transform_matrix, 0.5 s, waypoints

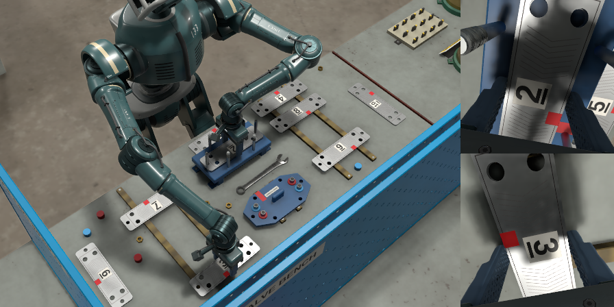R 610 -232 840, 0 1 -100, -100 -3 0, 63. L 312 47 886, 0 2 -100, -100 1 0, 63. Base. Camera 1197 -698 2364, -47 39 -80, 64 77 0
right matrix: 0.027 -1.000 0.003 0.610 -1.000 -0.027 0.006 -0.232 -0.006 -0.003 -1.000 0.840; gripper: 0.063
left matrix: -0.007 -1.000 -0.003 0.312 -1.000 0.007 0.017 0.047 -0.017 0.003 -1.000 0.886; gripper: 0.063
base: 0.000 0.000 0.000

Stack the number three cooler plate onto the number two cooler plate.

right matrix: 0.035 -0.999 0.003 0.610 -0.999 -0.035 0.007 -0.231 -0.007 -0.003 -1.000 0.843; gripper: 0.053
left matrix: -0.001 -1.000 -0.001 0.312 -1.000 0.001 0.013 0.047 -0.013 0.001 -1.000 0.888; gripper: 0.076
